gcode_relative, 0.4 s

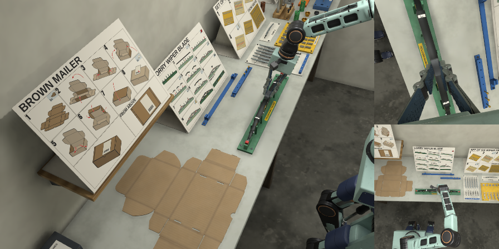R 491 -216 966, 20 13 -97, 98 0 21, 16. Base. Camera 257 858 1926, 35 -58 -73, -89 -45 -7

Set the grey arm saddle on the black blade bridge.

G91 G1 X1.3 Y1.1 Z-1.3 A-4.6 B6.2 C-1.2 S0.3
